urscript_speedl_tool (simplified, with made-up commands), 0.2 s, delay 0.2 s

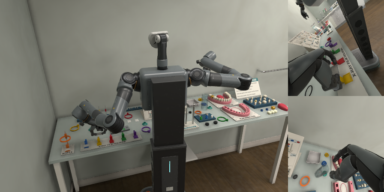R 484 572 1672, -1 100 0, 22 0 98, 17, tips 17 23 124, 26 69 125, 6 44 75, -13 40 67. L -352 821 1248, 3 100 0, -93 2 -37, 18, tips 17 -23 107, 26 -70 109, 6 -44 65, -13 -41 58. Base. Camera 1754, -2 40 92, 100 4 0

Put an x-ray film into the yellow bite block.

right: speedl(in_tool([0.000, 0.000, 0.000, 0.00, 0.00, 0.00]), a=5)
right: rq_move(211)
right: set_thumb([0.000, 0.000, 0.000])
right: set_index([0.000, 0.000, 0.000])
right: set_middle([0.000, 0.000, 0.000])
right: set_ring([0.000, 0.000, 0.000])
left: speedl(in_tool([0.015, 0.012, 0.043, 0.00, 0.00, 0.00]), a=5)
left: rq_move(246)
left: set_thumb([0.000, 0.000, 0.000])
left: set_index([0.000, 0.000, 0.000])
left: set_middle([0.000, 0.000, 0.000])
left: set_ring([0.000, 0.000, 0.000])
set_base([0.000, 0.000, 0.00])
